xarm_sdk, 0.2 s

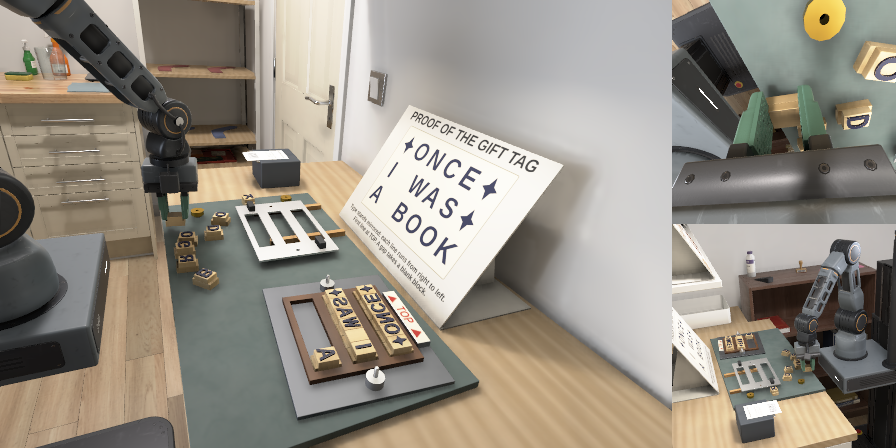R 319 145 54, 0 0 -100, 99 -14 0, 27. Base. Camera 303 -653 421, 38 81 -45, 92 -39 8
arm.set_servo_cartesian([318.5, 144.8, 54.4, -179.9, 0.0, 82.2])
arm.set_gripper_position(244)
base.move(0.0, 0.0, 0.0)

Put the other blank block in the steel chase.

arm.set_servo_cartesian([324.6, 129.1, 78.0, -179.9, 0.1, 82.4])
arm.set_gripper_position(163)
base.move(0.2, 0.0, 0.0)
